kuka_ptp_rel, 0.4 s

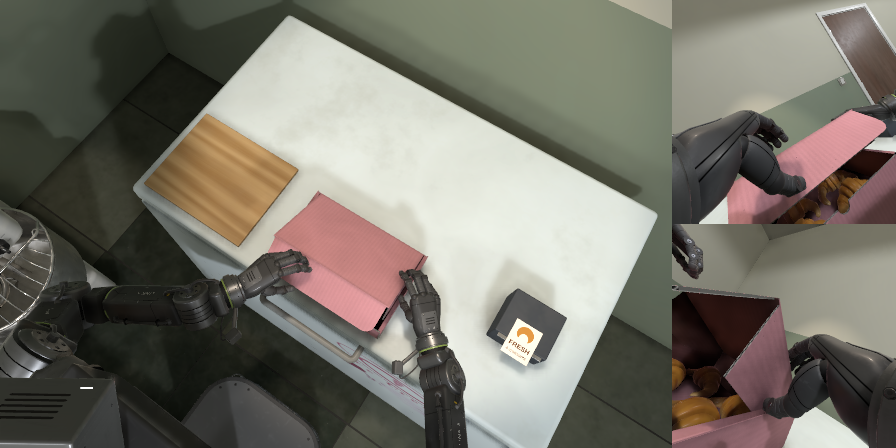R joints 35 53 -60 87 14 24 57, 568 -164 112, 43 69 -59, 55 31 77, 49, tips 13 10 104, 18 73 106, 3 71 105, -10 71 102, -22 70 93. L joints 11 35 -46 135 -17 -43 61, 445 16 186, 55 -48 -68, -70 18 -69, 50, tips 13 -8 104, 17 -70 106, 3 -70 105, -10 -71 102, -23 -70 93. Torso joints 808. Base. Camera 256 -202 1183, 31 21 -93, 56 -83 0

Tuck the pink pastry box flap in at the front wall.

R: PTP_REL {A1 0.07, A2 -0.09, A3 -0.07, A4 -0.17, A5 -0.04, A6 0.06, A7 0.03}
R: GRIP(50.6)
R: SET_thumb({thumb_x 0.3, thumb_y -2.5, thumb_z -0.2})
R: SET_index({index_x -0.6, index_y -1.3, index_z -1.6})
L: PTP_REL {A1 3.77, A2 -16.64, A3 -5.71, A4 -10.77, A5 -7.24, A6 -7.59, A7 -1.57}
L: GRIP(49.7)
